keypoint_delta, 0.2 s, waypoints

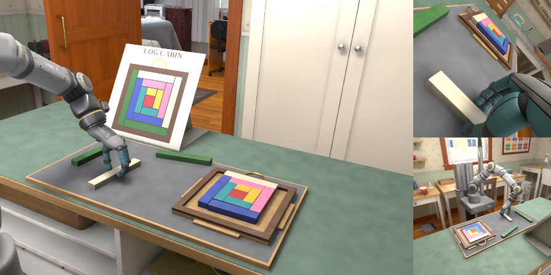R -208 434 794, 0 100 0, 84 0 -55, 31, tips 13 17 105, 18 60 106, 3 61 105. Base. Camera 466, 1 39 92, 100 -4 0

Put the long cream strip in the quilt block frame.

R500503500507500496494500504t500504500i500494500m500495500 B500500500
